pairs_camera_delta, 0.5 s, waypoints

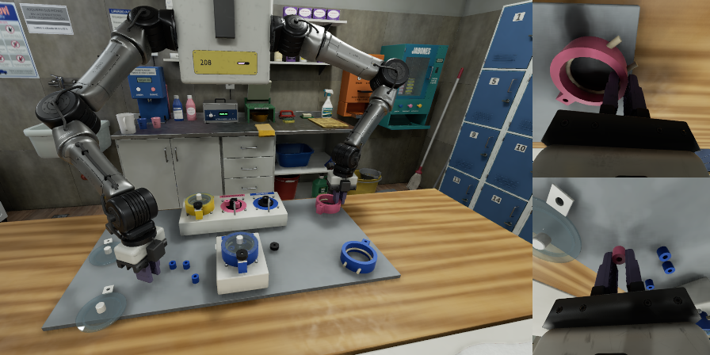R -277 223 581, -2 91 42, 31 -39 87, 15. L 272 81 927, -2 91 42, 100 1 3, 12. Base. Camera 504, 2 -91 -42

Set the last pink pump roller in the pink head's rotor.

R: position x=+67 y=-115 z=+71 rotation rx=+0.5 ry=-23.8 rz=-10.8 grip=-15 | L: position x=+0 y=+0 z=+0 grip=-12 | base forward=+0 left=+0 turn_left=+0.0
